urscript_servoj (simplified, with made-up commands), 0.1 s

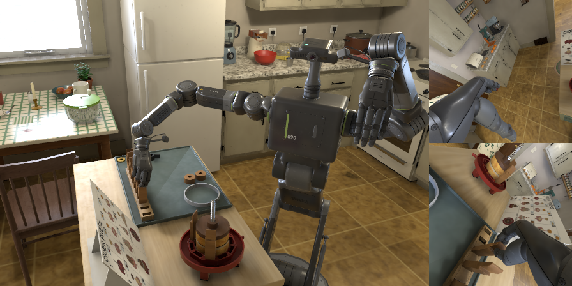R joints 45 93 -59 85 124 -46 -74, 406 -566 130, 18 -18 -97, 71 71 0, 3, tips 15 39 124, 24 56 125, 6 56 125, -10 40 61, -21 40 55. L joints 118 23 -52 57 62 -112 26, 530 214 590, 0 0 -100, -100 0 0, 96, tips 15 12 123, 21 -106 124, 4 -106 125, -13 -107 122, -28 -104 102. Torso joints 364. Base. Camera 1484 210 999, -82 -35 -46, -40 91 3
right: servoj([0.7815, 1.6230, -1.0306, 1.4759, 2.1565, -0.7995, -1.2856])
right: rq_move(248)
right: set_thumb([0.015, 0.039, 0.124])
right: set_index([0.024, 0.056, 0.125])
right: set_middle([0.006, 0.056, 0.125])
right: set_ring([-0.010, 0.040, 0.061])
right: set_little([-0.021, 0.040, 0.055])
left: servoj([2.0516, 0.4033, -0.9084, 0.9984, 1.0886, -1.9625, 0.4485])
left: rq_move(0)
left: set_thumb([0.015, 0.012, 0.123])
left: set_index([0.021, -0.106, 0.124])
left: set_middle([0.004, -0.106, 0.125])
left: set_ring([-0.013, -0.107, 0.122])
left: set_little([-0.028, -0.104, 0.102])
set_torso([0.364])
set_base([0.000, 0.000, 0.0000])

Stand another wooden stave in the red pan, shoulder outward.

right: servoj([0.8092, 1.6413, -0.9838, 1.4902, 2.1221, -0.8626, -1.2334])
right: rq_move(255)
right: set_thumb([0.017, 0.059, 0.116])
right: set_index([0.022, 0.047, 0.121])
right: set_middle([0.006, 0.047, 0.120])
right: set_ring([-0.010, 0.040, 0.059])
right: set_little([-0.021, 0.040, 0.053])
set_base([0.000, 0.000, 0.0001])
